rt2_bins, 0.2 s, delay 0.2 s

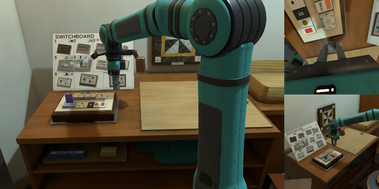R 533 373 887, 0 -1 -100, 99 14 0, 27. Camera -379 145 1318, 88 11 -46, 12 -99 -1

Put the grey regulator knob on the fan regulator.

0 127 138 122 128 128 128 255
